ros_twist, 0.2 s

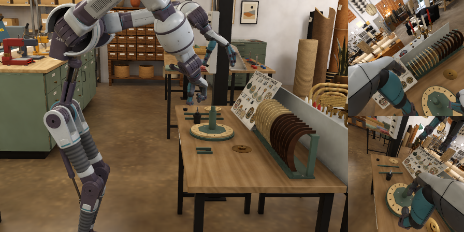R 612 -170 1004, -8 10 -99, 61 79 3, 23, tips 24 28 133, 25 88 135, 9 54 92. L 724 -26 1187, 0 0 -100, -100 0 0, 119, tips 22 14 152, 30 -130 154, 6 -130 154. Base. Camera 571 -1828 1437, -4 96 -29, 100 4 2

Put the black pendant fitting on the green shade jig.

right_twist: {linear: {x: 0.000, y: 0.000, z: 0.000}, angular: {x: 0.00, y: 0.00, z: 0.00}}
right_gripper: {position: 0.023}
right_thumb: {thumb_x: 0.000, thumb_y: 0.000, thumb_z: 0.000}
right_index: {index_x: 0.000, index_y: 0.000, index_z: 0.000}
right_middle: {middle_x: 0.000, middle_y: 0.000, middle_z: 0.000}
left_twist: {linear: {x: 0.000, y: 0.000, z: 0.000}, angular: {x: 0.00, y: 0.00, z: 0.00}}
left_gripper: {position: 0.119}
left_thumb: {thumb_x: 0.000, thumb_y: 0.000, thumb_z: 0.000}
left_index: {index_x: 0.000, index_y: 0.000, index_z: 0.000}
left_middle: {middle_x: 0.000, middle_y: 0.000, middle_z: 0.000}
cmd_vel: {linear: {x: -0.008, y: 0.151}, angular: {z: -0.24}}
